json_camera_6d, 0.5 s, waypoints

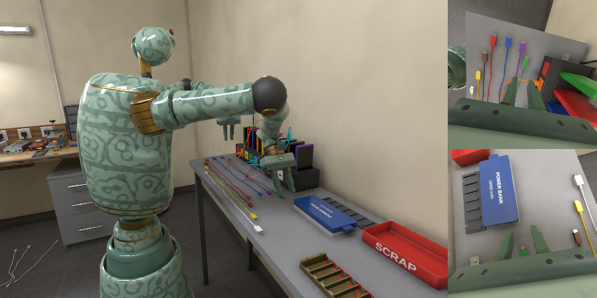R 205 138 827, 22 94 -27, -94 12 -33, 36. L 25 -57 1267, 1 94 33, 93 -13 33, 21. Base. Camera 406, -4 -96 -26
{"right": {"position": [0.205, 0.138, 0.827], "rotation": [0.277, -0.320, -0.906, -0.936, 0.124, -0.330], "gripper": 0.036}, "left": {"position": [0.025, -0.057, 1.267], "rotation": [-0.356, -0.301, 0.885, 0.934, -0.129, 0.333], "gripper": 0.021}, "base": [0.000, 0.000, 0.000]}

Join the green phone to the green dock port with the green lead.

{"right": {"position": [0.205, 0.138, 0.827], "rotation": [0.277, -0.320, -0.906, -0.936, 0.124, -0.330], "gripper": 0.036}, "left": {"position": [0.026, 0.014, 1.310], "rotation": [-0.357, -0.413, 0.838, 0.934, -0.131, 0.333], "gripper": 0.021}, "base": [0.000, 0.000, 0.000]}
